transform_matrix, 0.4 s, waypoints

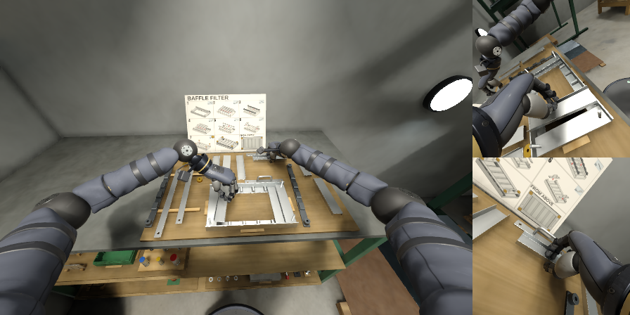R 728 -176 880, 19 1 -98, 98 5 19, 12, tips 15 34 124, 24 61 125, 7 61 125, -10 40 66, -21 39 60. L 469 30 922, -18 -11 -98, 1 99 -11, 0, tips 15 -41 123, 24 -52 125, 7 -52 125, -10 -43 56, -22 -42 51. Base. Camera 135 -1 1400, 76 0 -65, -1 -100 0
right matrix: -0.056 0.979 0.195 0.728 0.998 0.055 0.011 -0.176 0.000 0.195 -0.981 0.880; gripper: 0.012; thumb: 0.015 0.034 0.124; index: 0.024 0.061 0.125; middle: 0.007 0.061 0.125; ring: -0.010 0.040 0.066; little: -0.021 0.039 0.060
left matrix: -0.983 0.006 -0.184 0.469 0.027 0.994 -0.111 0.030 0.182 -0.114 -0.977 0.922; gripper: 0.000; thumb: 0.015 -0.041 0.123; index: 0.024 -0.052 0.125; middle: 0.007 -0.052 0.125; ring: -0.010 -0.043 0.056; little: -0.022 -0.042 0.051
base: 0.000 0.000 0.000

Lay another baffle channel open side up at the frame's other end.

right thumb: 0.015 0.034 0.125; index: 0.024 0.061 0.126; little: -0.021 0.039 0.059
left matrix: -0.988 -0.047 -0.146 0.469 -0.032 0.994 -0.104 0.030 0.150 -0.098 -0.984 0.922; thumb: 0.020 -0.066 0.112; index: 0.021 -0.040 0.120; middle: 0.005 -0.037 0.115; ring: -0.011 -0.043 0.056
